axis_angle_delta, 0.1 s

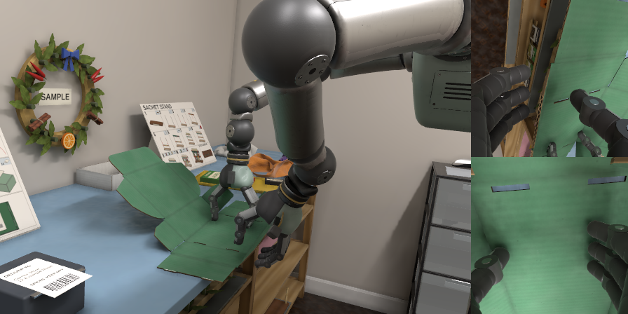R 526 -36 21, -4 9 -100, -99 -11 3, 80, tips 0 -51 145, 23 45 146, 0 47 147, -23 47 147. L 386 187 49, 50 -14 -86, 86 19 47, 41, tips 0 30 145, 23 -27 147, 0 -28 146, -23 -28 146. Base. Camera 115 974 391, 38 -91 -18, -91 -40 8

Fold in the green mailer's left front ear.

right position: -0.2 0.0 -1.0; rotation: 0.80 0.54 -0.27 0.5; gripper: 8.6; thumb: 0.0 -0.5 0.0; index: 0.0 0.9 0.1; middle: 0.0 0.0 0.0; ring: 0.0 0.0 0.0
left position: 2.3 0.2 0.5; rotation: -0.37 0.90 -0.24 8.4; gripper: 4.0; thumb: 0.0 0.0 0.0; index: 0.0 0.0 0.0; middle: 0.0 0.1 0.0; ring: 0.0 0.1 0.0
base: 0.0 0.0 0.0
